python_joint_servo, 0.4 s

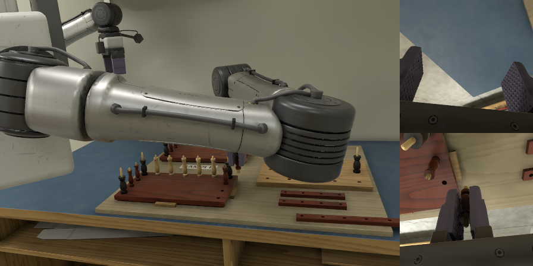R joints 75 38 -79 120 80 -97 34, 433 -131 104, 0 0 -100, 71 -71 1, 11. L joints 153 85 -127 129 111 -106 46, 321 404 292, 0 0 -100, 0 -100 0, 94. Torso joints 261. Base. Camera 24 -777 379, 43 86 -26, 88 -46 -8
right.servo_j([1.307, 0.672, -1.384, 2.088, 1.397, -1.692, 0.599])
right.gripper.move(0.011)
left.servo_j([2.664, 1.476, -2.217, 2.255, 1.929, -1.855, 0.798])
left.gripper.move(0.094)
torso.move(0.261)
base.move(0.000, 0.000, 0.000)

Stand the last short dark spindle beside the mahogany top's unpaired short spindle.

right.servo_j([1.250, 0.642, -1.421, 2.167, 1.334, -1.678, 0.706])
right.gripper.move(0.000)
left.servo_j([2.664, 1.476, -2.218, 2.255, 1.929, -1.853, 0.799])
base.move(0.000, 0.000, -0.001)
